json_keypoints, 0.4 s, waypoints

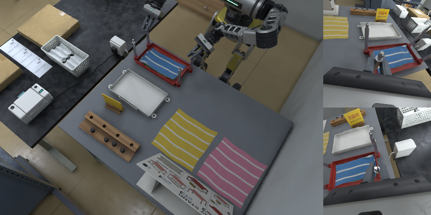R 448 -324 168, 73 3 -68, 4 -100 0, 15. L 429 -14 148, 80 -29 -52, -34 -94 0, 15. Base. Camera 1183 428 1236, -34 -30 -89, -65 76 -1
{"right": {"points": [359.7, -327.5, 250.0, 446.8, -306.1, 168.3, 448.2, -341.4, 168.2]}, "left": {"points": [332.2, 21.1, 210.6, 422.8, -30.3, 148.4, 434.6, 2.9, 148.3]}, "base": [0.0, 0.0, 0.000]}

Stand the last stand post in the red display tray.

{"right": {"points": [359.7, -327.5, 249.0, 447.1, -313.8, 167.3, 447.9, -333.8, 167.2]}, "left": {"points": [333.7, 20.4, 208.3, 427.1, -23.7, 146.4, 433.8, -4.9, 146.4]}, "base": [0.1, 0.0, 0.000]}
